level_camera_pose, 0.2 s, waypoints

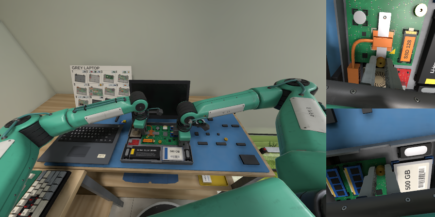R 91 505 311, -1 100 1, 0 1 -100, 17. L -105 496 370, 0 100 0, -13 0 -99, 17. Base. Camera 1336, 0 66 75, 100 0 0
R523626328499600501500501400017 L474624343500600500487500401017 B500500500

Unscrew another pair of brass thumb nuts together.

R523626328500600500549500413000 L474624343500600500538500407000
